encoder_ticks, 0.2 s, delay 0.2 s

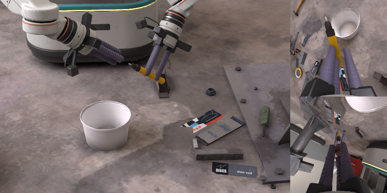R joints 88 16 60 66 0 -61 18, 628 96 261, -27 74 -61, 2 -63 -77, 17. L joints 114 34 14 114 -42 26 -65, 586 190 182, 51 -43 -75, -81 -52 -26, 27. Torso joints 163. Camera 1796 113 888, -84 4 -54, 5 100 0
3049,2233,2735,2797,2049,1352,2256,17,3340,2433,2210,3345,1572,2341,1313,27,163

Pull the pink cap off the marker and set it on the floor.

3144,2196,2617,2943,1939,1528,2316,0,3332,2354,2196,3265,1678,2229,1392,0,163
